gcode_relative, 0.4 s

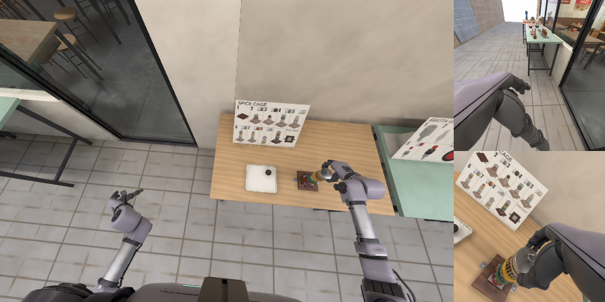R 441 -482 213, -1 0 -100, 100 7 -1, 50, tips 15 13 124, 23 79 126, 5 79 125, -12 43 56, -28 40 50. L 258 476 228, 57 6 -82, 24 -97 10, 96, tips 15 12 123, 26 -105 124, 5 -106 125, -16 -106 122, -40 -102 103. Base. Camera 216 5 992, 36 3 -93, 9 -100 0

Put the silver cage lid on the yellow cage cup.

T1 G91 G1 X0.7 Y-1.0 Z-0.1 A0.2 B-0.2 C-46.7 S35.4
T1 M100 (middle) 0.0 1.2 0.8
